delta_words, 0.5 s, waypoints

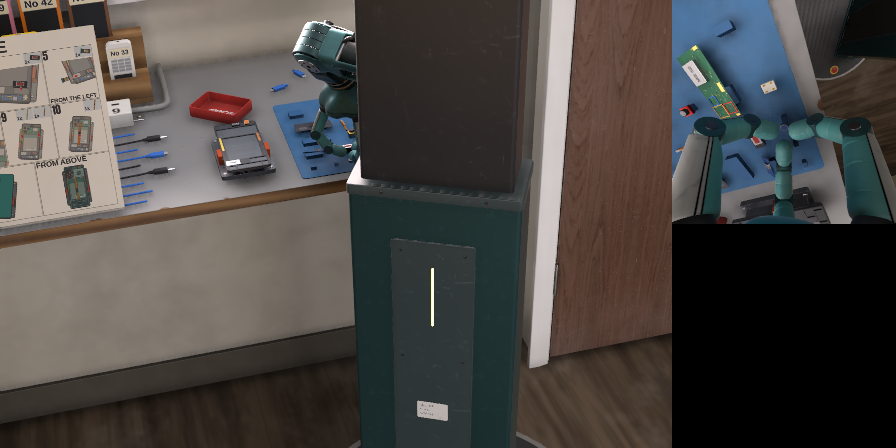R -19 968 1673, 0 100 0, -62 0 -79, 14, tips 0 -15 136, 13 7 136, -13 8 137. Base. Camera 979, -3 55 83, 100 5 0

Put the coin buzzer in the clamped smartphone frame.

R down 12 ccw 1 open 1t500500500i500500500m500500500 B500500500
